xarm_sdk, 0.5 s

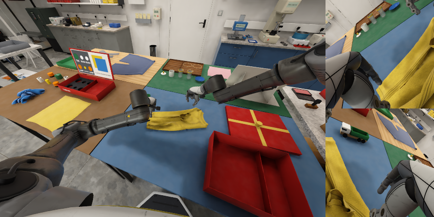R 714 -99 112, 2 -1 -100, 70 71 0, 21, tips 14 25 134, 17 76 135, 7 47 80, -11 43 72. L 589 147 104, 1 2 -100, -100 8 0, 22, tips 14 -24 135, 16 -77 136, 7 -47 80, -11 -44 71. Base. Head 9 46. Camera 136 12 626, 69 10 -72, 15 -99 0
right.set_servo_cartesian([713.7, -98.7, 112.5, 179.7, 1.0, 135.6])
right.set_gripper_position(169)
right.move_thumb(14.4, 25.0, 134.0)
right.move_index(16.6, 76.2, 135.3)
right.move_middle(6.9, 47.3, 80.0)
right.move_ring(-10.6, 43.2, 71.6)
left.set_servo_cartesian([588.8, 147.5, 104.2, -179.8, 0.9, -94.5])
left.set_gripper_position(183)
left.move_thumb(14.1, -23.7, 134.6)
left.move_index(16.4, -77.1, 135.7)
left.move_middle(7.0, -47.3, 80.2)
left.move_ring(-10.7, -43.6, 71.4)
base.move(0.0, 0.0, 0.0)
head.move(8.5, 45.8)

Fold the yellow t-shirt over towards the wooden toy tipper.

right.set_servo_cartesian([720.3, -116.5, 111.6, 179.7, 2.6, 147.2])
right.set_gripper_position(170)
right.move_thumb(15.0, 24.8, 134.0)
right.move_index(16.5, 75.9, 135.3)
right.move_middle(6.9, 47.2, 80.0)
right.move_ring(-10.6, 43.2, 71.7)
left.set_servo_cartesian([589.4, 86.5, 107.0, -179.4, 2.5, -108.5])
left.set_gripper_position(181)
left.move_thumb(13.9, -23.5, 134.5)
left.move_index(16.3, -77.3, 135.7)
left.move_ring(-10.6, -43.5, 71.5)
base.move(0.2, -0.1, 0.0)
